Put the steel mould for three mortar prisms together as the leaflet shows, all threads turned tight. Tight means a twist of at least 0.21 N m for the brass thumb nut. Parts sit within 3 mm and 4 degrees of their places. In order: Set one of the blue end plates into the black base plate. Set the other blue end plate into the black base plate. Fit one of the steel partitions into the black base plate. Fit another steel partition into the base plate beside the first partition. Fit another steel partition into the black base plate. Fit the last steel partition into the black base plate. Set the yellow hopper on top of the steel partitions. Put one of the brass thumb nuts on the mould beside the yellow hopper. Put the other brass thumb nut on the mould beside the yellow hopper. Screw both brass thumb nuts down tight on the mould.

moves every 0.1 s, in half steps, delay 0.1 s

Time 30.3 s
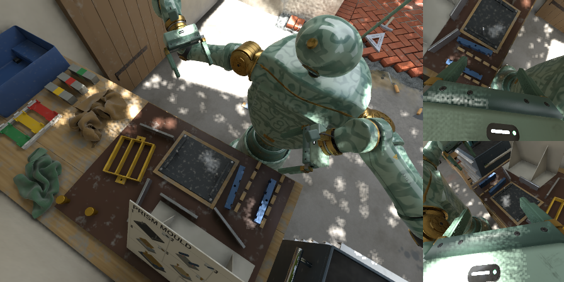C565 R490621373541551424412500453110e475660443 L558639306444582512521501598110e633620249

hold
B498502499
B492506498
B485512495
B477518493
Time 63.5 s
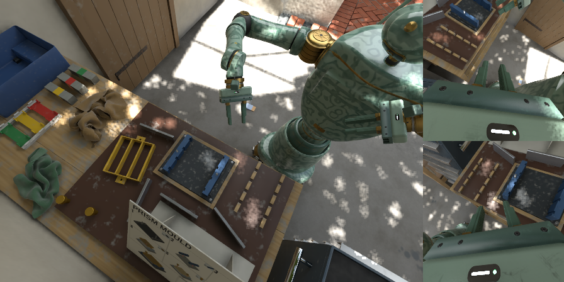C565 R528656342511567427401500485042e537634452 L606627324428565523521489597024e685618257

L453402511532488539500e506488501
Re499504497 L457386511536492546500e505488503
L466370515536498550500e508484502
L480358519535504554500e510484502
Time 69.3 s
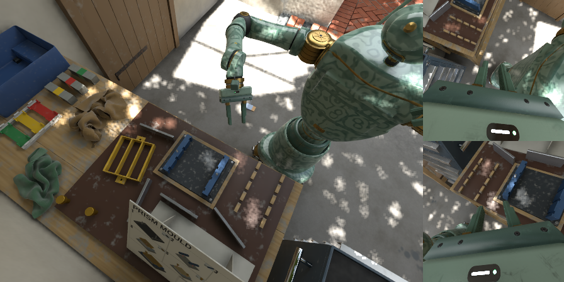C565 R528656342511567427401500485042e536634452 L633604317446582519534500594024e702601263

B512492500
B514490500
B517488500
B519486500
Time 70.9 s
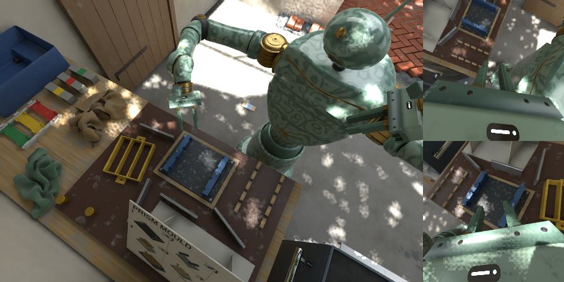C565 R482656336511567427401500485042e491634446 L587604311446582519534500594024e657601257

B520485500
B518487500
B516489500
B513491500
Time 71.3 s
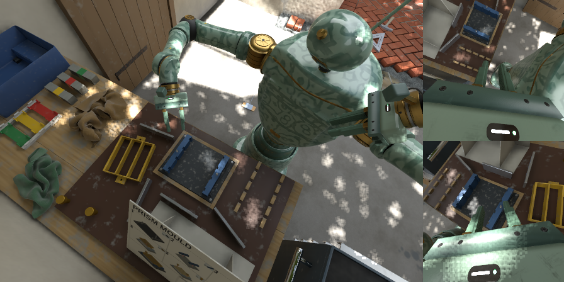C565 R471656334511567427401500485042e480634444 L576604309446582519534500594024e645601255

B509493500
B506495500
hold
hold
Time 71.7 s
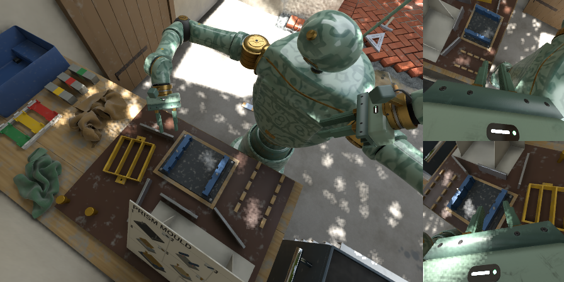C565 R465656334511567427401500485042e474634443 L571604308446582519534500594024e640601254

hold
hold
hold
hold
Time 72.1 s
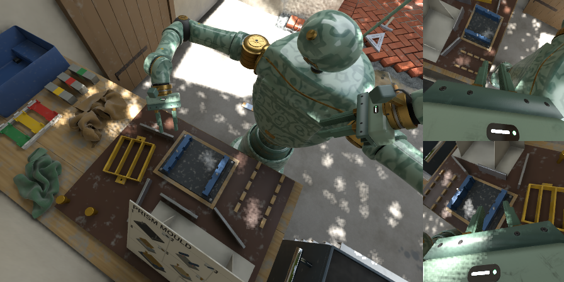C565 R465656333511567427401500485042e474634443 L571604308446582519534500594024e640601254

hold
L493506497
L482516492
L463532485501502503500
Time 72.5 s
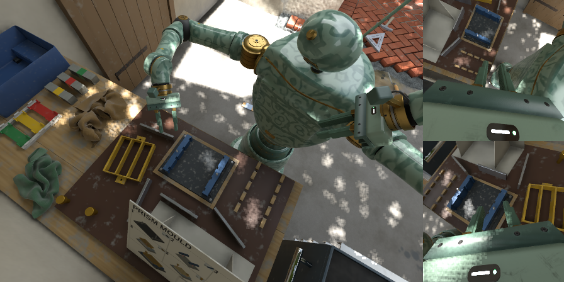C565 R465656334511567427401500485042e474634443 L569605308446582519534500594024e640601254

L448546478503504504500
L438556471503506504500
L433560469502504505500
L430562470500504504500
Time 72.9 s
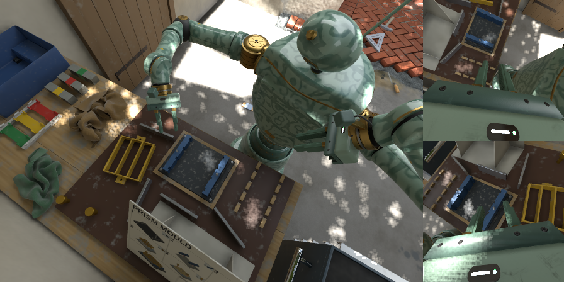C565 R465656333511567427401500485042e474634443 L557615302445581522537499593024e636607251

L430562470500504504500
L428562469502504505500
L428562469502504505500
L429562467502504505500
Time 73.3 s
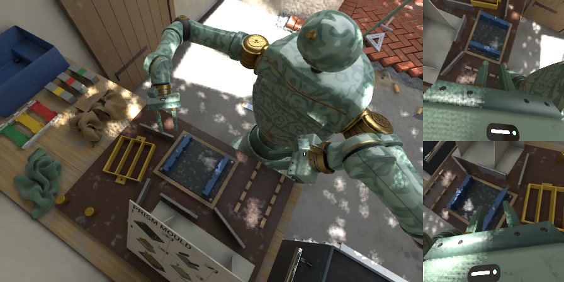C565 R465656333511567427401500485042e474634443 L541629295444579525540499592024e629616248

L429562467502504505500
L428562469502504505500
L428562469502504505500
L427562468500504504500
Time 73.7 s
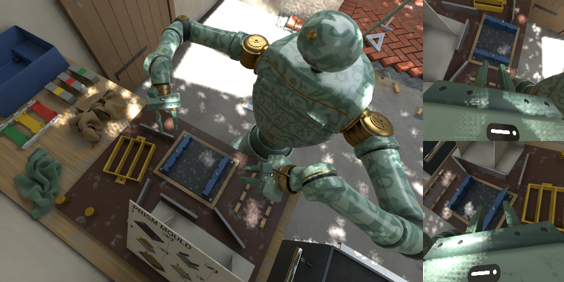C565 R465656333511567427401500485042e474634443 L526643288443577528543499590024e621625247

L429562467500504504500
L429562467502504505500
L427562466502504505500
L427562466502502505500
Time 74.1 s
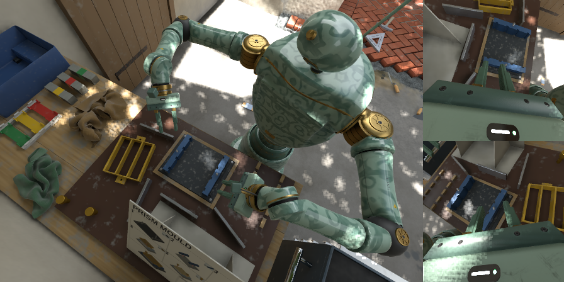C565 R465656333511567427401500485042e474634443 L510657281442575532547499588024e612633248

L427562468502502505500
L428562469500504504500
L429562467500504504500
L435556470502502505500
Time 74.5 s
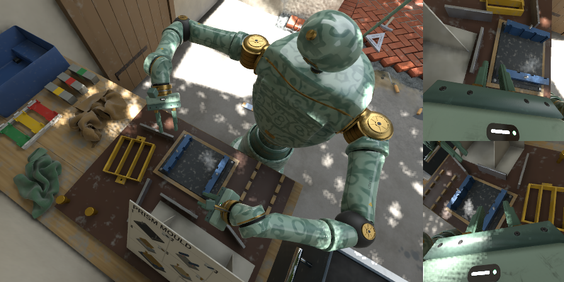C565 R465656333511567427401500485042e474634443 L494671274441573535550499587024e600641252

L442548473502502505500
L456536480500502504500
L473520487
L487508494
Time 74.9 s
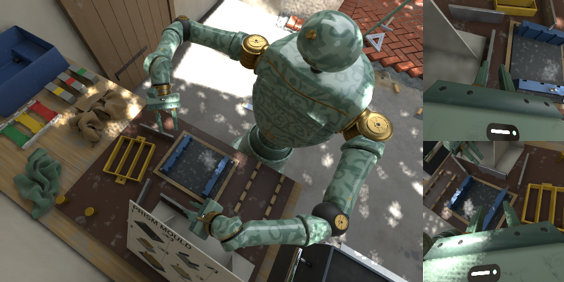C565 R465656333511567427401500485042e474634443 L483681269440571537552499585024e588647259

hold
hold
hold
hold
L495504502
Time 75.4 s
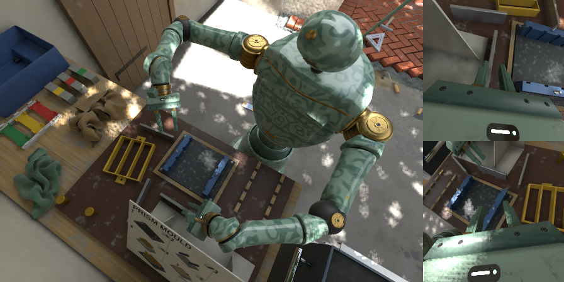C565 R465656333511567427401500485042e474634443 L482682268439571537552500586024e586647260

L488514503
L476526509498498499500
L467534513
L468536516
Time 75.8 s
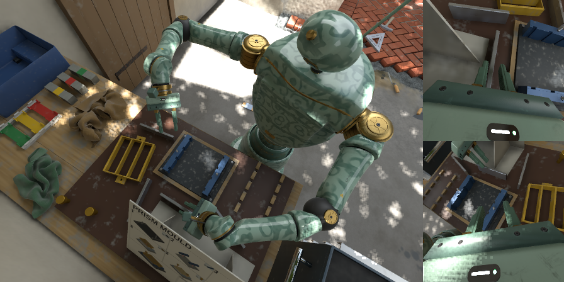C565 R465656333511567427401500485042e474634443 L478686269439571536551500586024e583648262

L473532516
L481522513
L487514509
L493508506
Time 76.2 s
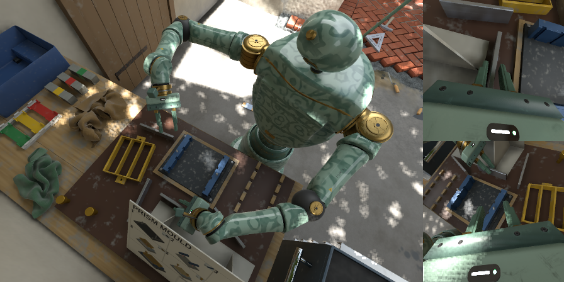C565 R465656333511567427401500485042e474634443 L472693272439571535551500586024e577651268

hold
hold
hold
L502498501500500500476
hold
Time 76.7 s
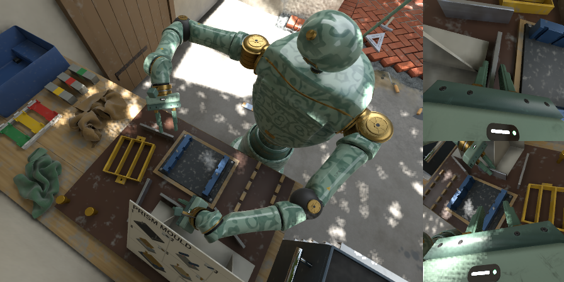C565 R465656333511567427401500485042e474634443 L471693273439571535551501586024e575651270

hold
hold
L502492501
L500478500
L503456508
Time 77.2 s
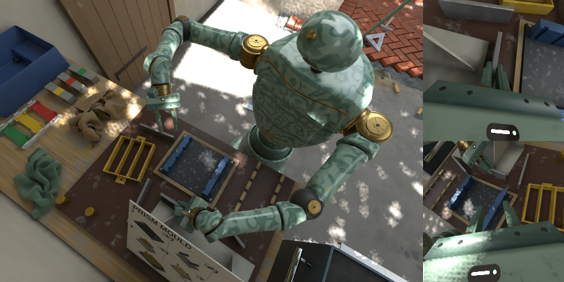C565 R465656333511567427401500485042e474634443 L472693273440571535551500586010e576651270

L509438528
L517428550
L522430570
L526442583
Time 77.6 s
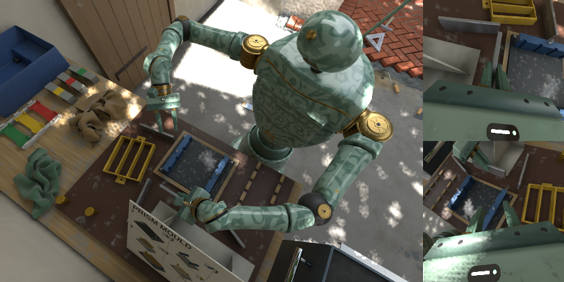C565 R465656333511567427401500485042e474634443 L474680280439572535550501586010e579646265

L525456584
L520476567
L513500539
L506510516
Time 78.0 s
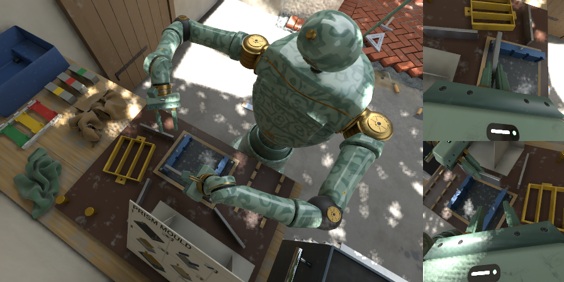C565 R465656334511567427401500485042e474634443 L478674296439572535551501586010e582642262

hold
hold
hold
L502496501
hold
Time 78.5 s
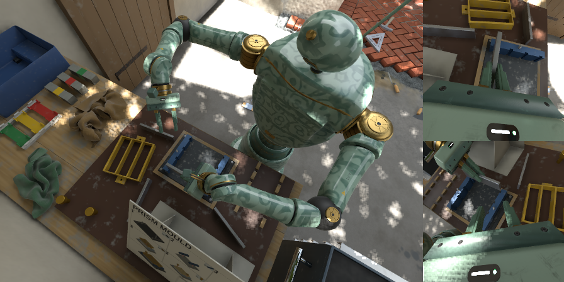C565 R465656333511567427401500485042e474634443 L478676297440572535551500586010e582643262

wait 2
L502504501
L502514501
L501516503
L502514501
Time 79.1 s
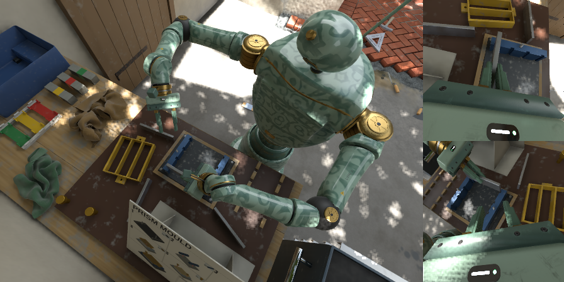C565 R465656333511567427401500485042e474634443 L478678297440572535551500586010e582645262

L502512501
L502514501
L502520501
L502524501
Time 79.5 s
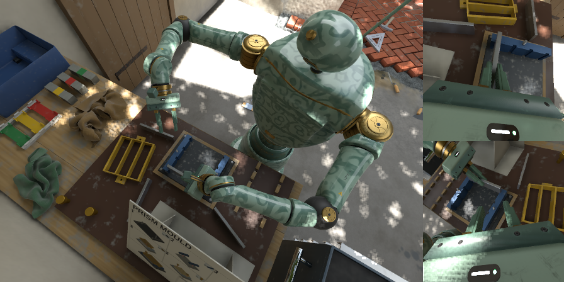C565 R465656333511567427401500485042e474634443 L478682297440572535551501586010e582647263

L502526501
L502526501
L504520502
L504512502
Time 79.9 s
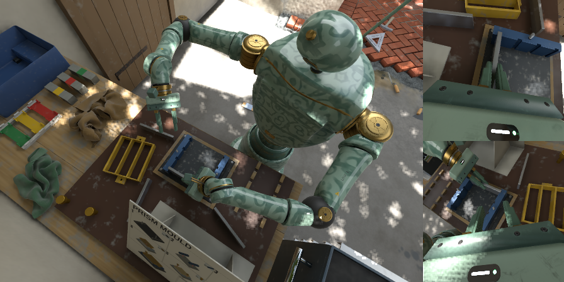C565 R465656333511567427401500485042e474634443 L478689297440572535551500586010e582650264

hold
L502500501
hold
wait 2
R502498501500500500482 L502502501500500500514
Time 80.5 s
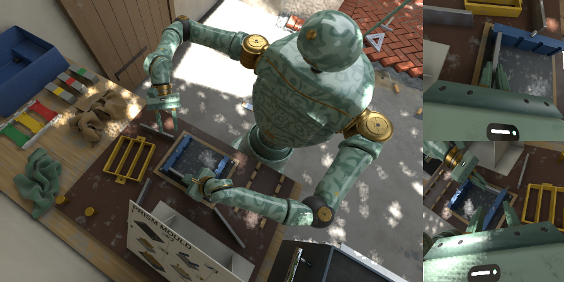C565 R465656333511567427401500485042e474634443 L478690297440572535551501586010e582651264

hold
hold
hold
R498502495500502500500 L505492498
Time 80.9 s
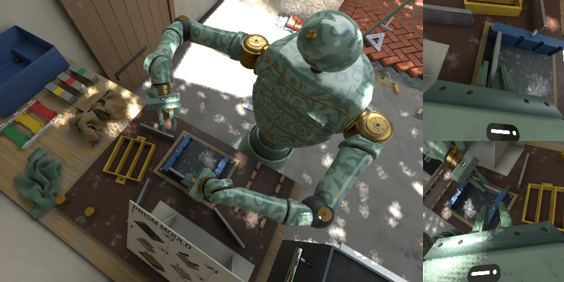C565 R465656333511567427401500485024e474634443 L478690297440572535551501586024e582652264

R493506486502504501500 L511484494
R483516470504508500500 L525472483
R473526450504514500500 L541458473499498502500
R463534432506520501500 L558454461501496503500
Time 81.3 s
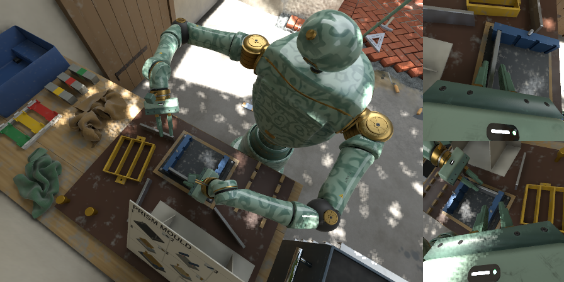C565 R462659329508569428401500489024e472635440 L482686295439571535550501586024e585650261

R459536423506524501500 L572460450502492501500
R456540420507526499500 L578464442500490500500
R454540419509526500500 L579466440500488500500
R454540419508526502500 L579468440500488500500
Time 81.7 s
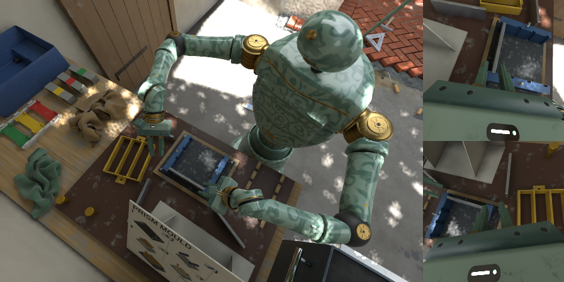C565 R453667311497573432400502507024e468637423 L497677284436570531544501590024e601646252

R454540419508526502500 L582468439500488500500
R456538424506524501500 L581468441502488501500
R460532430505522503500 L581468441502488501500
R466526445505518503500 L581468441500488500500
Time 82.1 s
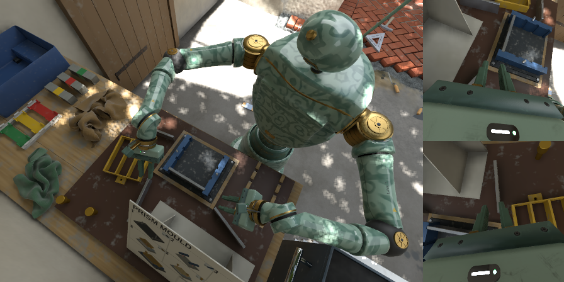C565 R443676294485577438403501525024e468639402 L515670270433570525535501594024e620643247

R478518463504514502500 L582468439500488500500e586476500
R489508482 L581468441500488500500
R496500494499504502500 L581466441500488500500
R498498499 L578468441500490500500
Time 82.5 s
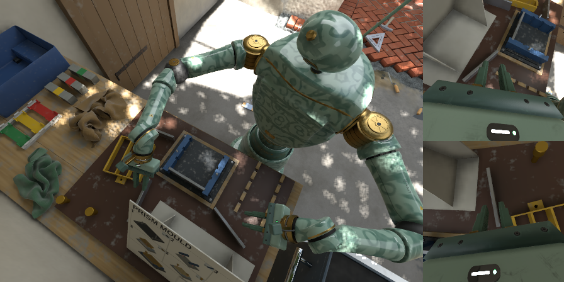C565 R439680287480578441405500533024e470640389 L533663257430569518526501596024e640639247

L572472445502490501500
L559476455502490501500
L539484469500494500500
L521490483
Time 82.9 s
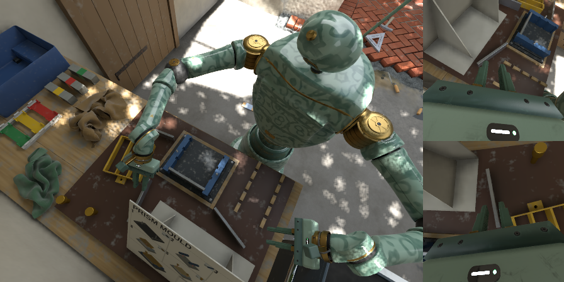C565 R439680287479578441406500533024e470640389 L547658246428568514519501598024e655636250

hold
hold
R502498501
hold
hold
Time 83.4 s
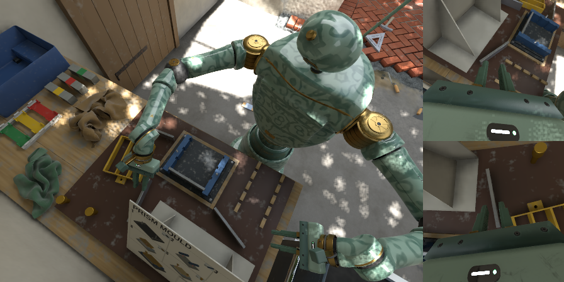C565 R439680287479578441406500533024e470640389 L548657245428568513519501598024e657636251

R498506495
R496518485
R494532475501500498500
R490540469
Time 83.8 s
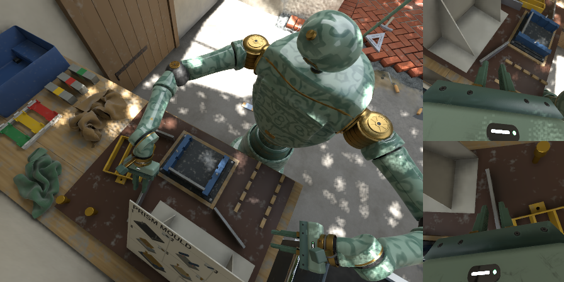C565 R438683284480578441406500533024e471641387 L548657245428568513519501598024e657636251

R490540469
R491536472
R492528479
R495520487
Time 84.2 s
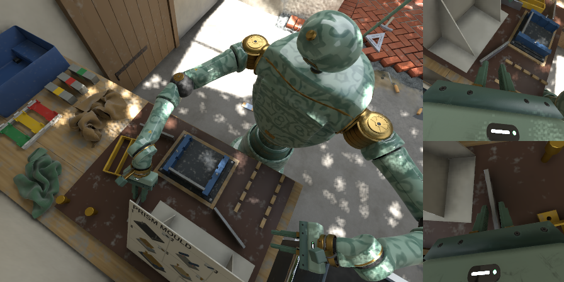C565 R436692278480579442406501533024e475645377 L548657245428568513519501598024e657636251

R496508494501500503500
R499500497
R500498500500500500500
hold
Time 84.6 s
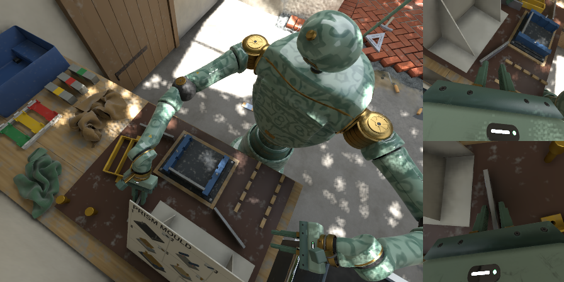C565 R435694276480579442406500533024e478646374 L548657245428568513519501598024e657636251

hold
R502498501500500500476
hold
hold
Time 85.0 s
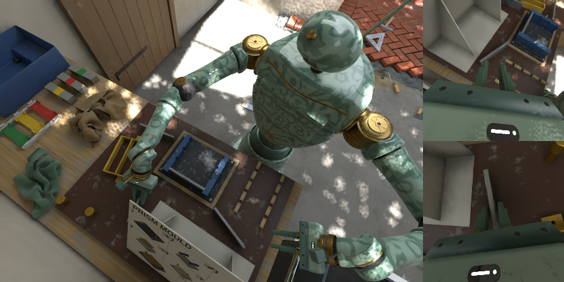C565 R435694276480579442406500533009e478646374 L548657245428568513519501598024e657636251

hold
R499496502
R499484502
R501470503500498500500
R514452509499492502500
R528442520497482501500
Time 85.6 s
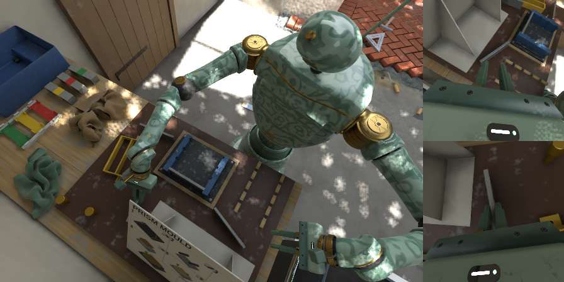C565 R435691276481579442405501532010e477645374 L548657245428568513519501598024e657636251

R541448530498472499500
R549462536501466498500
R555470539500464500500
R557470540498462499500
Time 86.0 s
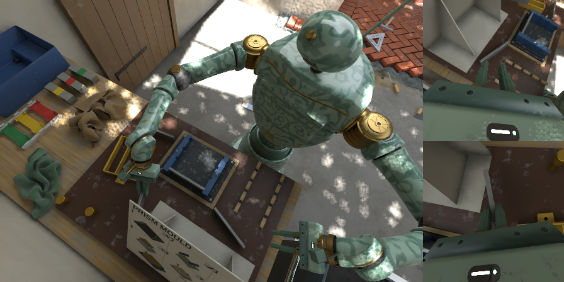C565 R443682282492579439401500514010e472641384 L548657245428568514519501598024e657636251

R556470541498462499500
R556468541500462500500
R554468541500464500500
R554470541498464499500
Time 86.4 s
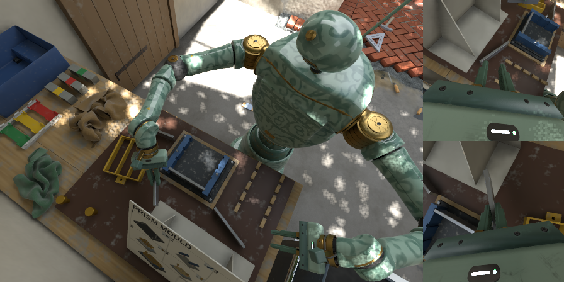C565 R455676291509579439401500486010e469640394 L548657245428568514519501598024e657636251

R555474539498462499500
R554476536501462498500
R553480533501462498500
R552484531498462499500
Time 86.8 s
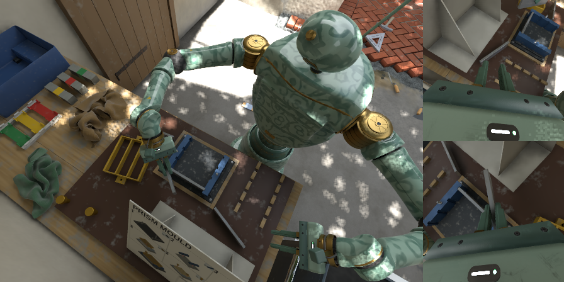C565 R466672299525579444409500459010e468638401 L548657245428568514519501598024e657636251

R551490528498462499500
R550494525500462500500
R550500521500462500500
R548508516500464500500
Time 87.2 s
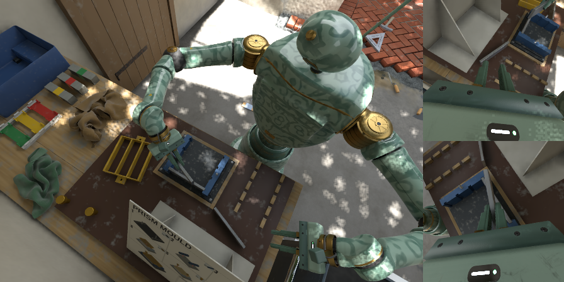C565 R477670305540579453424500435010e468637402 L548657245428568513519501598024e657636251

R542516509500466500500
R536518503498470499500
R525516498498478499500
R516512499500486500500
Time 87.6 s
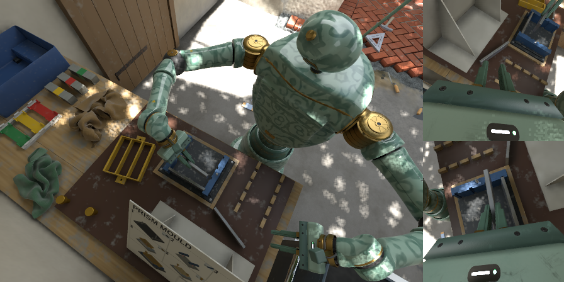C565 R486674307551579465443500418010e468638398 L548657245428568513519501598024e657636251

R509504500
hold
hold
hold
hold
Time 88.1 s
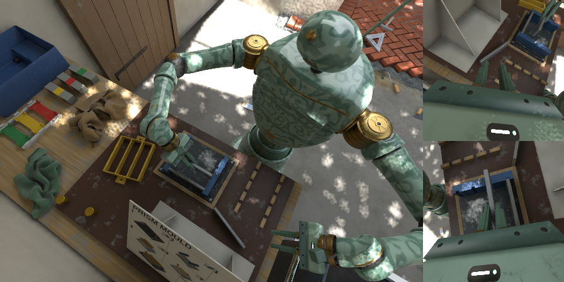C565 R488676307553579468448500414010e469639396 L548657245428568513519501598024e657636251

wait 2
R501504503500498500500e500496500
R501512503
R501514503
R501514503
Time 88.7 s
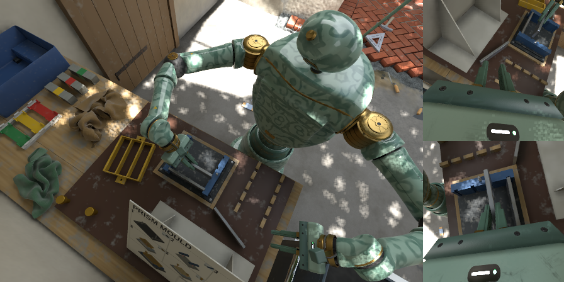C565 R488678307553579469449500414010e469639396 L548657245428568513519501598024e657636251

R501512503
R501512503
R499518502
R499524502
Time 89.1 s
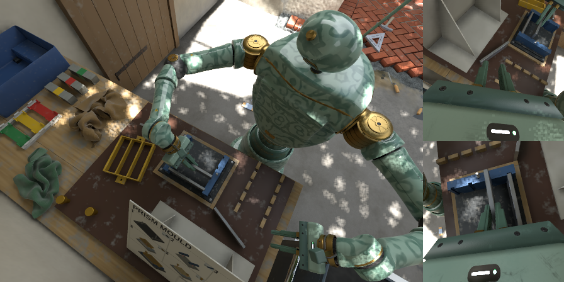C565 R488682307553579469449500414010e469641396 L548657245428568513519501598024e657636251

R501528503
R501526503
R501520503
R502512501
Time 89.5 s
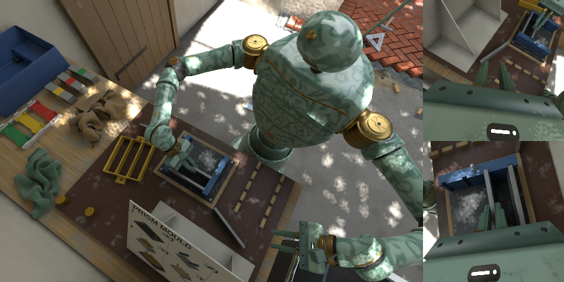C565 R488689307553579469449500414010e469644396 L548657245428568513519501598024e657636251

R502504501
hold
hold
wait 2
R502502501500498500514
